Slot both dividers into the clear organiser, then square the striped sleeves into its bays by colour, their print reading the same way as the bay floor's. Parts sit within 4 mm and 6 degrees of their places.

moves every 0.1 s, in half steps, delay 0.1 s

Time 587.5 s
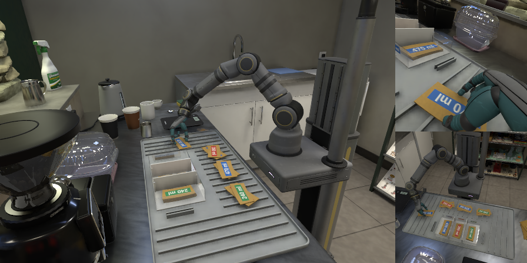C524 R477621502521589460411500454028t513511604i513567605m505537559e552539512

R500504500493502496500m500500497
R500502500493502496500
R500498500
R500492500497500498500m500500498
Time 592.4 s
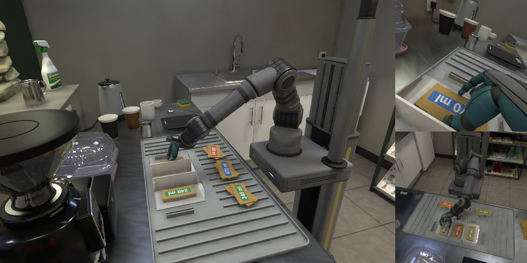C524 R470618453459591490475500597028t513512604i514567605m505538553e565539451

R499504502
R499500502499500497500t500507499i500494499m500499502
R497498501500500496500t500501500i500498500m500500505
R499498502500500496500t499498500i499501500m500498507
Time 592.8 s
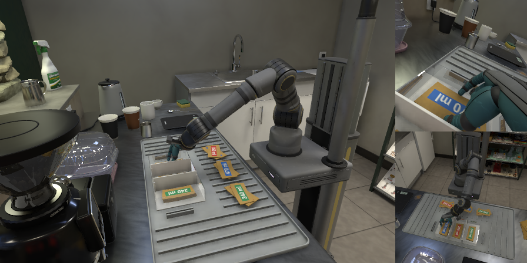C524 R470619453460591490475500597028t513512604i513567605m505537554e565540451

Ri499502500m500499507
Rt500497500m500500505
Rt500499500i500501500
hold
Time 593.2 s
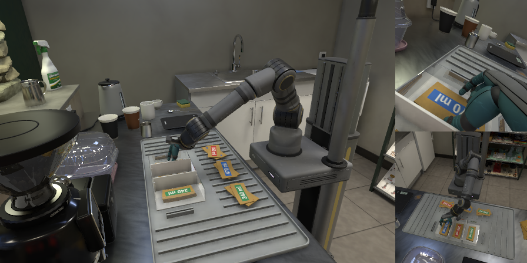C524 R470619453461592490475500597030t512510604i512569605m505536562e564540451

hold
R499482502
R500464500500498500500
R504446497500488500500
R514436492500476500500
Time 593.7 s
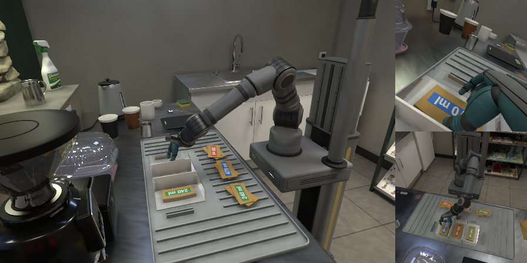C524 R470615453461592490475500597031t512510604i513569605m505537562e565539452

R539440476500460500500
R566452457500446500500t500503500i500497500
R585470442500438500500
R594486436500434500500t500508500i500493500m500500498
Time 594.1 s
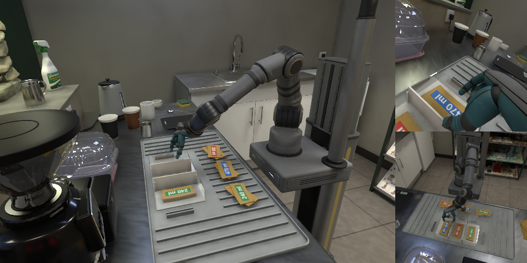C524 R478606448465592480452500588029t513511604i513568605m505537562e573530460

R596496432498432499500t500501500i500499500m500499500
R596500432499432497500t500505499i500495499m500500499
R597502430499432497500t500498500i500501500m500500501
R597502430500432500500
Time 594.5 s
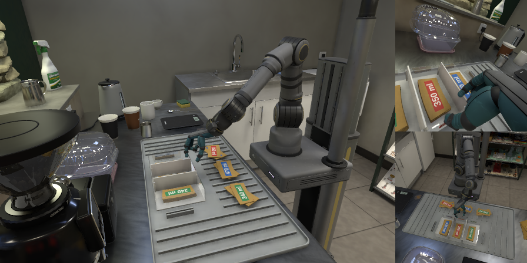C524 R495605435475592468421500562022t513516604i513563605m505537562e582523475

R597502430500432500500
R596504432498432499500t500499500
R596506432499432497500
R593506433499434497500
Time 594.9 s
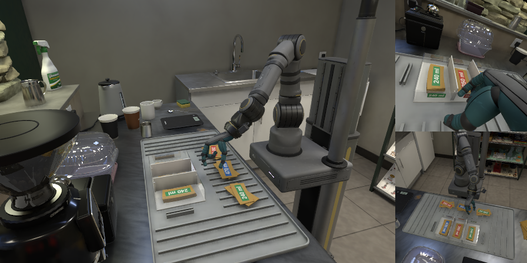C524 R512605423489592461403500526025t512513604i513565605m505537562e584522487

R585506438500440500500
R573506447498446499500
R556506458498458499500
R540504470498470499500
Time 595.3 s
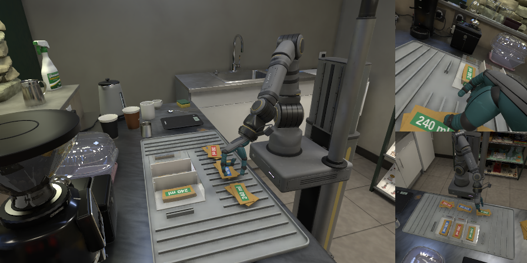C524 R527606412504592460400500491025t512513604i513565605m505537562e585522492

R523502483500482500500
hold
hold
hold
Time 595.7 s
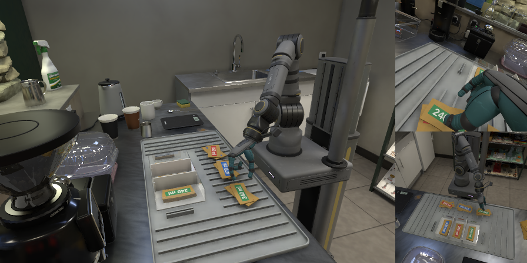C524 R531607409508592461402500481025t512513604i513565605m505537562e585522492

hold
hold
R497500501
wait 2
R497504501e497506501
R497518501e497518501
R497534501e497536501
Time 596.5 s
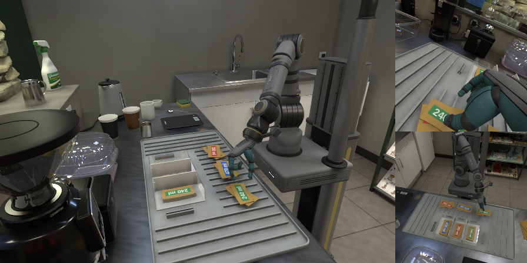C524 R531607409508592461402500481025t512513604i513565605m505537562e585522492

R500548500e498548499
R499550502e499552502
R499540502e499542502
hold
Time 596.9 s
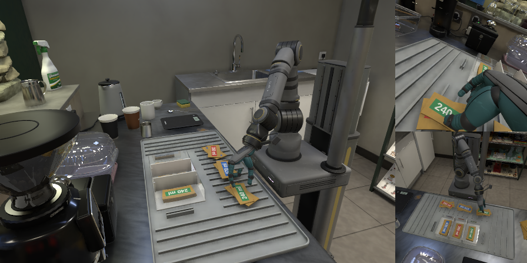C524 R531614409508592461402500481025t512513604i513565605m505537562e585529492

hold
hold
R498508499499502497500
R498516499
